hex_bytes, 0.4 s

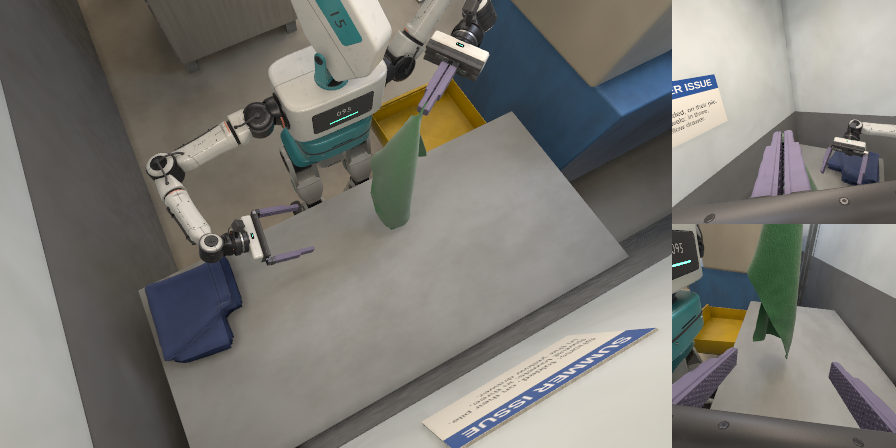R -125 1032 350, 87 37 33, 36 0 -93, 128. L 177 683 508, -52 13 -85, -85 0 52, 3. Base. Camera 2154, -2 94 33, 100 2 0

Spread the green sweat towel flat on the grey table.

800800800800800800000800800800800800800FFF800800800
